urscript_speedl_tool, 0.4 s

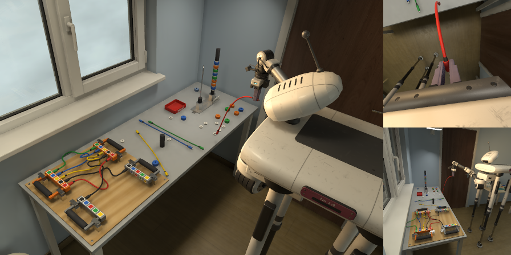R 393 769 1329, 0 100 -1, 59 1 81, 12. Base. Camera 1155, 4 60 80, 100 -7 0

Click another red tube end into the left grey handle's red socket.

speedl(in_tool([0.025, -0.041, -0.002, 0.00, -0.02, 0.13]), a=5)
rq_move(254)
set_base([0.000, 0.000, 0.000])
